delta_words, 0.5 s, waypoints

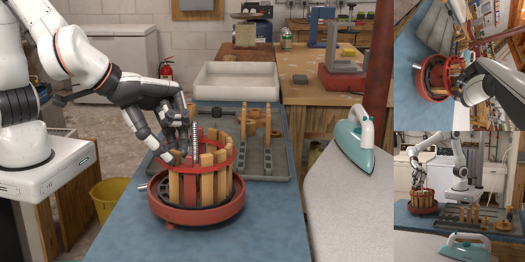R -56 358 759, 46 85 -27, 54 -3 84, 8, tips 21 49 177, 34 79 178, 9 79 179, -14 61 80, -31 60 72. Base. Camera 538, -1 38 93, 100 2 0

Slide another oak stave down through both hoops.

R right 0 tipaway 0 open 15t500494500i500509500m500509500r500499504l500498503 B500500500
